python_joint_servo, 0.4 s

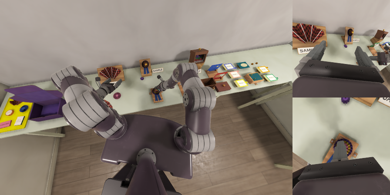R joints -11 56 34 75 108 25 26, 508 -4 92, 27 47 -84, 87 -49 1, 0. L joints 50 1 85 86 -64 -65 -158, 415 332 266, 91 -17 -37, -9 -97 23, 94. Torso joints 856. Camera 3 11 910, 43 7 -90, 16 -99 0
right.servo_j([-0.201, 0.983, 0.588, 1.309, 1.877, 0.442, 0.460])
right.gripper.move(0.000)
left.servo_j([0.879, 0.018, 1.492, 1.498, -1.114, -1.133, -2.764])
left.gripper.move(0.094)
torso.move(0.856)

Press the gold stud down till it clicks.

right.servo_j([-0.201, 1.021, 0.586, 1.275, 1.881, 0.442, 0.457])
left.servo_j([0.876, 0.022, 1.491, 1.494, -1.111, -1.130, -2.762])
